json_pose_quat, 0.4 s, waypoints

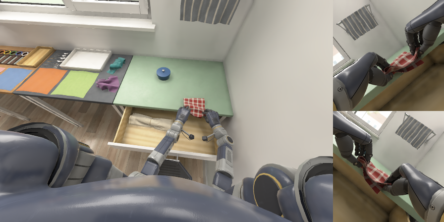R 501 -211 813, 67 24 -70, 66 24 71, 0, tips 14 37 126, 19 52 126, 4 51 126, -13 47 121, -28 49 109. L 501 -96 812, 66 -24 -71, -66 24 -71, 1, tips 17 -42 122, 22 -58 125, 4 -57 125, -13 -53 122, -27 -55 109. Base. Head 7 60. Camera 97 7 1506, 49 6 -87, 12 -99 0
{"right": {"position": [0.501, -0.211, 0.813], "rotation": [0.223, 0.532, 0.754, 0.313], "gripper": 0.000, "thumb": [0.014, 0.037, 0.126], "index": [0.019, 0.052, 0.126], "middle": [0.004, 0.051, 0.126], "ring": [-0.013, 0.047, 0.121], "little": [-0.028, 0.049, 0.109]}, "left": {"position": [0.501, -0.096, 0.812], "rotation": [0.219, -0.529, 0.757, -0.313], "gripper": 0.001, "thumb": [0.017, -0.042, 0.122], "index": [0.022, -0.058, 0.125], "middle": [0.004, -0.057, 0.125], "ring": [-0.013, -0.053, 0.122], "little": [-0.027, -0.055, 0.109]}, "base": [0.000, 0.000, 0.000], "head": [0.119, 1.049]}

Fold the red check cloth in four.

{"right": {"position": [0.505, -0.210, 0.809], "rotation": [0.230, 0.529, 0.749, 0.327], "gripper": 0.002, "thumb": [0.015, 0.035, 0.124], "index": [0.021, 0.059, 0.126], "middle": [0.004, 0.059, 0.125], "ring": [-0.013, 0.057, 0.121], "little": [-0.028, 0.061, 0.109]}, "left": {"position": [0.506, -0.098, 0.810], "rotation": [0.229, -0.525, 0.751, -0.327], "gripper": 0.007, "thumb": [0.015, -0.034, 0.124], "index": [0.021, -0.061, 0.125], "middle": [0.004, -0.061, 0.125], "ring": [-0.013, -0.062, 0.122], "little": [-0.028, -0.061, 0.109]}, "base": [0.001, 0.000, 0.000], "head": [0.108, 1.045]}
